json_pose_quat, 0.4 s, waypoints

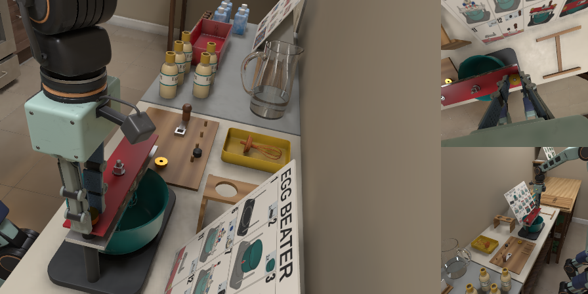R 500 -131 999, 1 -1 -100, -4 -100 1, 27. Base. Camera 672 -449 1380, -3 81 -59, 98 15 15
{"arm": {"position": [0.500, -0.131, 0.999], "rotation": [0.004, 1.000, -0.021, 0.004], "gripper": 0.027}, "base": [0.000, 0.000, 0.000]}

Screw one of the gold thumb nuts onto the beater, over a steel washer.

{"arm": {"position": [0.499, -0.130, 1.000], "rotation": [0.003, 0.998, -0.062, 0.000], "gripper": 0.044}}
